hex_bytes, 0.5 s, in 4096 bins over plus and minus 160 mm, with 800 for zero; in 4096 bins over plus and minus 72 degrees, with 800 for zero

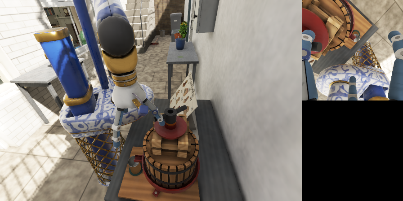R -75 303 302, 0 100 0, -100 0 1, 142, tips 0 -85 146, 71 41 146, -71 41 147. Base. Camera 701, -4 58 81, 100 8 0

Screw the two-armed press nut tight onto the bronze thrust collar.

7718418028008008000CD8008228108008008008008008007FD7FD800
